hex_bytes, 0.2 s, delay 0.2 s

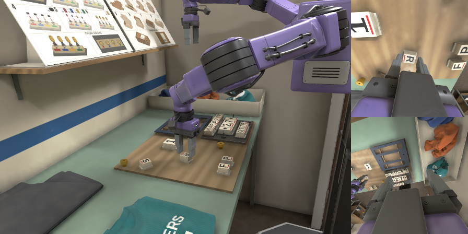R 78 52 1259, 0 100 0, 44 0 90, 94. L 15 402 775, 0 100 0, 79 0 -61, 42. Base. Camera 452, -2 33 94, 100 5 0

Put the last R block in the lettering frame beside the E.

8008008008008008000008008008008008008008E2800800800
